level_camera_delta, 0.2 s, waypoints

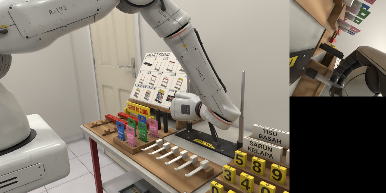R 171 268 864, 33 19 93, -94 1 33, 9, tips 22 50 176, 34 81 177, 8 81 177, -14 61 80, -31 59 72. Base. Camera 376, -1 22 97, 100 7 0

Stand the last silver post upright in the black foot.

R500505501499500500491t503530488i498487495m499486493r500500500l501500501 B500500500
